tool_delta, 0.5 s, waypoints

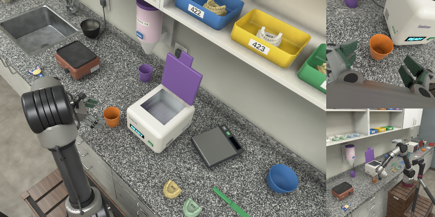R -213 974 683, 70 64 32, 42 0 -91, 112. Camera 1073, 7 80 60, 100 -9 0

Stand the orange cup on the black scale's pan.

R498499585500500500499
